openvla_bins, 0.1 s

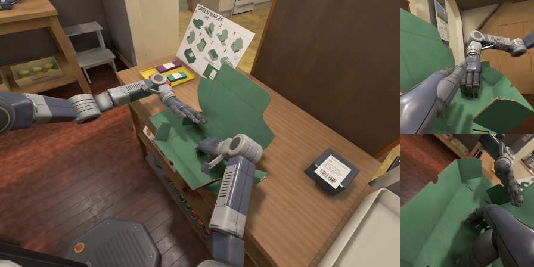R 23 103 703, -7 62 78, -58 -66 47, 61, tips 15 9 124, 22 85 125, 4 84 125, -12 85 122, -27 87 109. L -76 -15 746, 10 99 1, -82 8 57, 29, tips 55 -104 74, 26 -141 100, 4 -153 102, -17 -145 98, -40 -123 85. Base. Camera 1485, 7 -63 -77

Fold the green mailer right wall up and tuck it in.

128 128 128 128 128 128 152 128 128 128 128 128 128 128 128 128 128 128 128 128 128 128 124 131 127 129 129 131 77 128 128 128 128 128 128 128 128 128 128 128 128 128 128 128 128 128 128
